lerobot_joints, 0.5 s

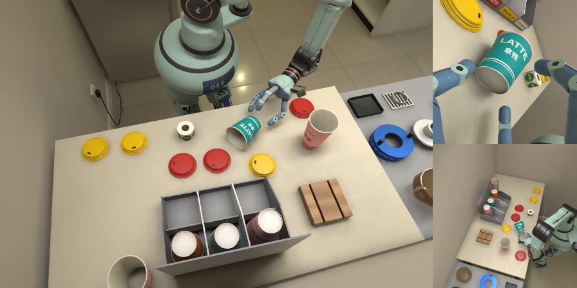R joints -41 52 125 -63 74 -114, 285 12 68, 20 -93 -32, -82 -33 46, 81, tips 0 -49 147, 42 24 147, -42 24 146. Torso joints 280. Base. Camera 637 -426 823, -39 28 -88, 58 82 0
{"j1.pos": -41.0, "j2.pos": 51.7, "j3.pos": 125.4, "j4.pos": -62.6, "j5.pos": 74.4, "j6.pos": -113.9, "grip.pos": 57, "thumb_x.pos": 0.0, "thumb_y.pos": -48.5, "thumb_z.pos": 146.7, "index_x.pos": 42.0, "index_y.pos": 24.3, "index_z.pos": 146.9, "middle_x.pos": -42.0, "middle_y.pos": 24.2, "middle_z.pos": 146.3, "t1.pos": 280.0, "forward.pos": 0.0, "left.pos": 0.0, "turn_left.pos": 0.0}

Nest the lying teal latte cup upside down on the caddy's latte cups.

{"j1.pos": -39.7, "j2.pos": 54.2, "j3.pos": 124.8, "j4.pos": -63.8, "j5.pos": 74.9, "j6.pos": -112.9, "grip.pos": 57, "thumb_x.pos": 0.0, "thumb_y.pos": -48.7, "thumb_z.pos": 146.7, "index_x.pos": 42.2, "index_y.pos": 24.7, "index_z.pos": 146.8, "middle_x.pos": -42.3, "middle_y.pos": 24.3, "middle_z.pos": 146.3, "t1.pos": 280.1, "forward.pos": -0.1, "left.pos": 0.0, "turn_left.pos": 0.0}
